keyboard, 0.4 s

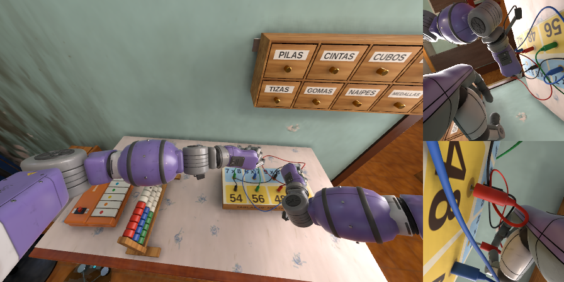R 368 498 330, 85 34 41, -40 -8 91, 0, tips 17 35 107, 19 55 109, 7 45 63, -10 44 56. L 140 371 335, 49 32 81, -86 0 51, 11, tips 17 -28 106, 18 -66 108, 6 -44 74, -10 -40 66. Base. Camera 594, 0 69 72, 100 0 0

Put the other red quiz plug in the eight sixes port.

R> d2 f2 s1 k1 e7 j2
